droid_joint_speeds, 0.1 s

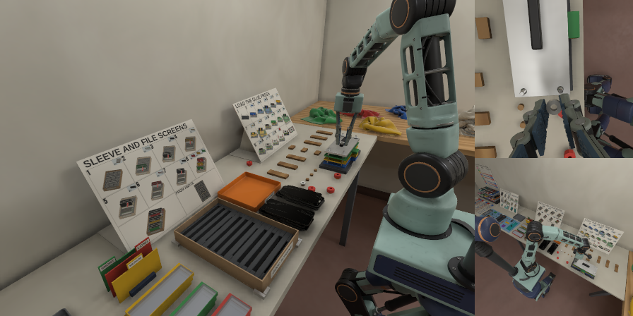R joints 20 14 -34 109 10 59 20, 312 -320 965, 1 0 -100, -98 -21 -1, 19. Torso joints 280. Base. Camera 81 680 1360, 55 -71 -44, -80 -59 -5

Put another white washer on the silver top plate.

[0.12, 0.10, -0.01, -0.01, 0.07, -0.06, -0.16, 0.89, 0.000, 0.000, 0.000, 0.00]
